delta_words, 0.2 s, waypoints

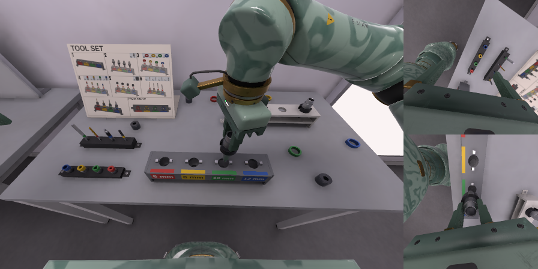R 67 247 193, 0 100 0, -23 0 97, 30. L -401 190 142, -1 100 0, -19 0 98, 110. Base. Head 0 50. Camera 1303, 0 76 64, 100 0 0

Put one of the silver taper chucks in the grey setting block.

R left 1 down 15 tipaway 0 close 30 L right 0
